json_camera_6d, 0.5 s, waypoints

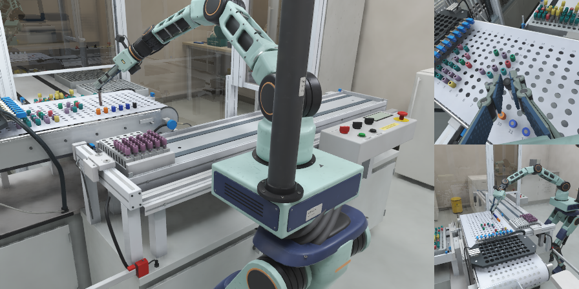R -440 -234 1366, -78 50 37, 19 -38 91, 14. Base. Camera 472, 2 -93 -37
{"arm": {"position": [-0.440, -0.234, 1.366], "rotation": [-0.592, -0.780, -0.203, 0.187, -0.378, 0.907], "gripper": 0.014}, "base": [0.000, 0.000, 0.000]}

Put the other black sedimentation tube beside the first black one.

{"arm": {"position": [-0.345, -0.268, 1.390], "rotation": [-0.608, -0.737, -0.295, 0.019, -0.386, 0.922], "gripper": 0.010}, "base": [0.000, 0.000, 0.000]}
